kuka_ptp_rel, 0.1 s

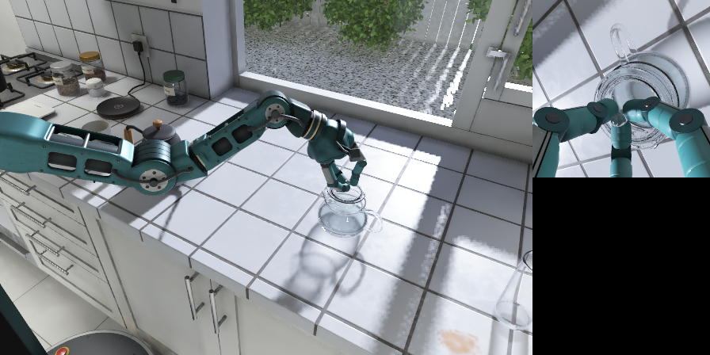R joints 1 60 60 -16 -56 -163, 796 -48 133, 43 -10 -90, -86 26 -44, 7, tips 0 -12 152, 9 5 152, -11 6 152. Torso joints 626. Camera 472 -651 641, 18 78 -60, 97 -23 0

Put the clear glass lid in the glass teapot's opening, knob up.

PTP_REL {A1 -0.01, A2 -0.51, A3 -0.41, A4 -0.21, A5 0.87, A6 0.34}
GRIP(0.0)
